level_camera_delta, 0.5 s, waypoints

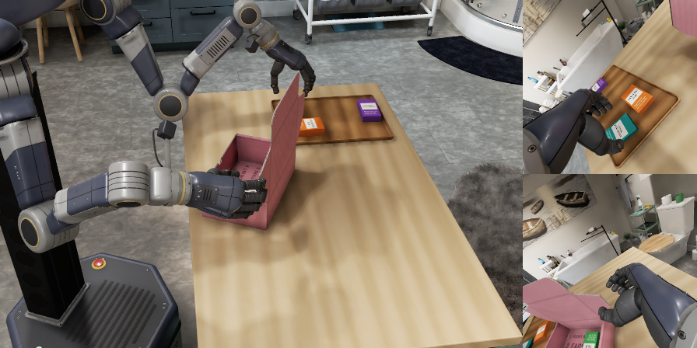R -21 723 926, 45 42 79, 87 0 -50, 39, tips 15 20 124, 21 74 126, 4 74 125, -13 75 122, -28 77 109. L 87 837 1463, 3 100 2, -99 3 16, 62, tips 15 -8 124, 21 -86 125, 4 -85 126, -12 -86 121, -28 -90 109. Base. Camera 1783, 1 61 79, 100 -1 0

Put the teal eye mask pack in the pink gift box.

R500500500500500500499t500500500i500500500r500500500l499500500 L507502520498483503501t500500500i500500500m500500500r500500500l500499500 B500500500
